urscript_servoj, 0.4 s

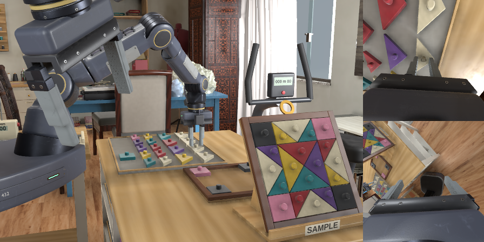R joints 6 43 9 42 -3 96 -3, 603 -236 1125, 0 39 -92, 4 -92 -39, 110. L joints 34 48 -53 76 37 54 48, 280 668 840, 0 1 -100, 71 71 0, 28. Torso joints 531. Base. Camera 919 -591 1197, -48 86 -19, 87 49 -1
servoj([0.1111, 0.7529, 0.1503, 0.7271, -0.0534, 1.6668, -0.0475]) # right
rq_move(0) # right
servoj([0.5996, 0.8366, -0.9254, 1.3229, 0.6445, 0.9427, 0.8312]) # left
rq_move(190) # left
set_torso([0.531])
set_base([0.000, 0.000, 0.0000])

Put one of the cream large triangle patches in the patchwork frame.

servoj([0.6054, 0.8451, -0.9194, 1.3213, 0.6478, 0.9372, 0.8284]) # left
rq_move(225) # left
set_base([0.000, 0.000, -0.0005])
